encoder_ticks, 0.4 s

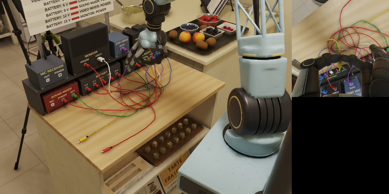R joints 48 21 27 119 -14 36 -61, 591 -232 202, 13 -2 -99, 65 76 6, 0, tips 0 -13 157, 30 95 176, 0 8 160, -30 95 176. Torso joints 493. Camera -56 687 832, 48 -65 -59, -81 -59 0
2591,2289,2361,3399,1887,2455,1357,0,0,-13,157,30,95,176,0,8,160,-30,95,176,493

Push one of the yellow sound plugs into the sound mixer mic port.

2518,2315,2411,3373,1852,2491,1298,0,0,-5,153,30,95,176,0,-5,151,-30,94,176,493
